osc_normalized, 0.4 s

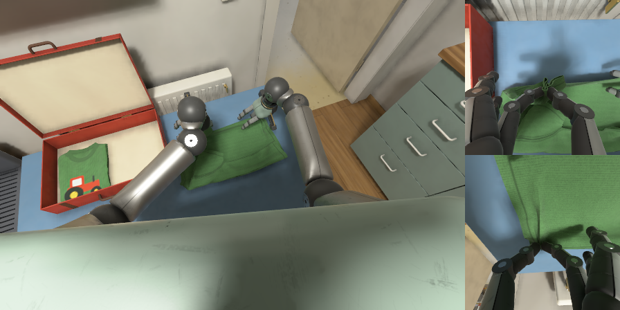R 630 -159 47, 28 9 -96, -28 96 1, 0, tips 0 -13 145, 23 77 145, 0 5 147, -23 78 145. L 551 87 110, 38 7 -92, 17 -99 0, 1, tips 0 15 145, 23 -77 145, 0 -3 147, -23 -77 145. Base. Head -5 64. Camera 116 -5 760, 44 -4 -90, -8 -100 0

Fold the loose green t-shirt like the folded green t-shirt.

[-0.044, -0.021, 0.002, 0.043, -0.168, -0.013, 1.00, 0.000, 0.000, 0.000, 0.000, 0.000, 0.000, 0.000, 0.000, 0.000, 0.000, 0.000, 0.000, -0.187, -0.044, -0.088, 0.043, -0.160, 0.194, 1.00, 0.000, 0.000, 0.000, 0.000, 0.000, 0.000, 0.000, 0.000, 0.000, 0.000, 0.000, 0.000, 0.000, 0.000, 0.000, 0.000, 0.000]
